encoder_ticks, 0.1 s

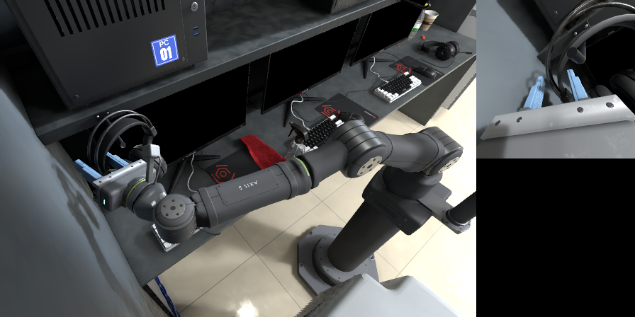R joints -76 69 18 -90 58 109, 416 832 436, 95 32 2, 30 -88 -36, 46. Camera -35 821 887, 48 -40 -78, -61 -79 3
1179,2837,2258,1023,2708,3291,46

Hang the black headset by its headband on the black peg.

1176,2830,2273,1018,2710,3300,46
